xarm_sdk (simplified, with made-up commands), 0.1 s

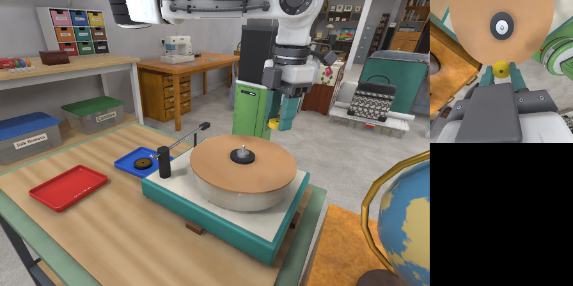R 537 425 1020, 0 0 -100, -42 -91 0, 37. Base. Camera 982 618 1208, -67 -57 -47, -66 75 4
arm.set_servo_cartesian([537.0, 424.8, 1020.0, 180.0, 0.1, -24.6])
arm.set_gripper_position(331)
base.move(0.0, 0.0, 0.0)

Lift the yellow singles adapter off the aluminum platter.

arm.set_servo_cartesian([497.1, 454.4, 1005.6, 180.1, 0.3, -24.7])
arm.set_gripper_position(0)
